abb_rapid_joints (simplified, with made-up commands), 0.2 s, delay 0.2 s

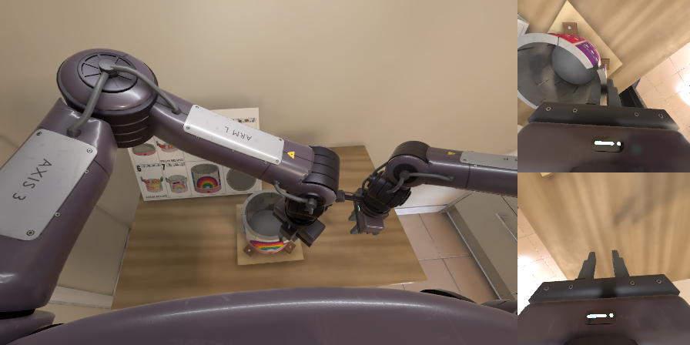R joints 94 71 -125 120 -62 -14 56, 344 -308 81, 0 0 -100, 98 -19 0, 30. L joints 97 -11 -111 98 -67 3 -31, 312 -112 137, 0 0 -100, -76 -65 0, 10. Torso joints 822. Base. Camera 127 -9 702, 57 -4 -82, -8 -100 0
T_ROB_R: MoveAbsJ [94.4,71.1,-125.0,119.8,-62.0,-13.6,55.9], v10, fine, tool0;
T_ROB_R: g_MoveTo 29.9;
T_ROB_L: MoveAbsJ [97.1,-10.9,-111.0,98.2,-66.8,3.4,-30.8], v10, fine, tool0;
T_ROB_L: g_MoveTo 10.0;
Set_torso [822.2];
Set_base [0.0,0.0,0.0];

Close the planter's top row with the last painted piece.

T_ROB_L: MoveAbsJ [97.1,-9.7,-111.6,97.5,-66.8,4.5,-32.1], v40, fine, tool0;
T_ROB_L: g_MoveTo 0.1;
Set_base [0.1,0.0,0.0];
